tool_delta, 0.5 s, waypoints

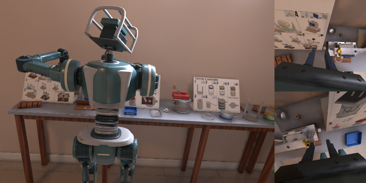R -220 493 1453, 0 100 0, 100 0 2, 40. L -519 455 1449, 5 94 34, 99 1 -16, 30. Base. Camera 690, 3 35 94, 100 -8 0

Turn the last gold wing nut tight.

R492472500500499499501 L500500500 B500500500
